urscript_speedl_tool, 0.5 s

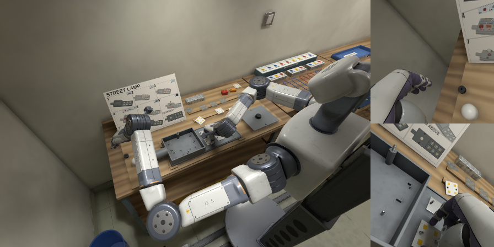R 102 805 638, -2 100 0, -39 -1 92, 23, tips 15 21 124, 15 73 125, 6 45 69, -10 41 62, -21 39 55. L -276 653 491, 0 100 0, 94 0 -35, 96, tips 15 12 123, 21 -106 124, 4 -106 125, -13 -107 122, -28 -104 102. Base. Camera 854, -3 72 69, 100 4 0

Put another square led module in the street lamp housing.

speedl(in_tool([-0.031, 0.153, -0.065, -0.20, -0.09, -0.41]), a=5) # right
rq_move(173) # right
set_thumb([0.000, 0.000, 0.000]) # right
set_index([0.000, -0.001, 0.000]) # right
set_middle([0.000, 0.000, 0.004]) # right
set_ring([0.000, 0.000, 0.002]) # right
set_little([-0.001, 0.000, 0.002]) # right
speedl(in_tool([0.000, 0.000, 0.000, 0.00, 0.00, 0.00]), a=5) # left
rq_move(0) # left
set_thumb([0.000, 0.000, 0.000]) # left
set_index([0.000, 0.000, 0.000]) # left
set_middle([0.000, 0.000, 0.000]) # left
set_ring([0.000, 0.000, 0.000]) # left
set_little([0.000, 0.000, 0.000]) # left
set_base([0.000, 0.000, 0.000])
